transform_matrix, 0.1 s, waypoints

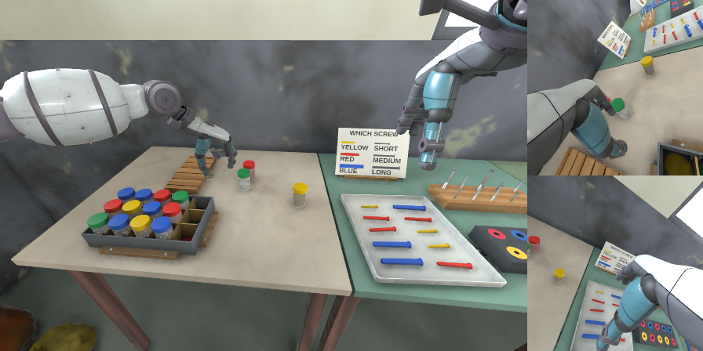R 669 -116 306, 0 0 -100, 100 0 0, 119, tips 21 -14 152, 30 130 154, 6 130 155. L 760 352 110, -1 0 -100, -77 63 1, 39, tips 21 -17 153, 22 -99 155, 8 -55 93. Camera 260 29 455, 79 27 -55, 32 -95 0
right matrix: 0.000 1.000 0.000 0.669 1.000 0.000 -0.001 -0.116 -0.001 0.000 -1.000 0.306; gripper: 0.119; thumb: 0.021 -0.014 0.152; index: 0.030 0.130 0.154; middle: 0.006 0.130 0.155
left matrix: -0.632 -0.775 -0.014 0.760 -0.775 0.632 0.000 0.352 0.009 0.011 -1.000 0.110; gripper: 0.039; thumb: 0.021 -0.017 0.153; index: 0.022 -0.099 0.155; middle: 0.008 -0.055 0.093

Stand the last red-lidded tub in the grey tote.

right matrix: 0.000 1.000 0.000 0.670 1.000 0.000 0.000 -0.115 0.000 0.000 -1.000 0.306
left matrix: -0.672 -0.740 -0.005 0.806 -0.740 0.672 -0.003 0.330 0.006 0.002 -1.000 0.106; index: 0.021 -0.099 0.155; middle: 0.008 -0.055 0.092
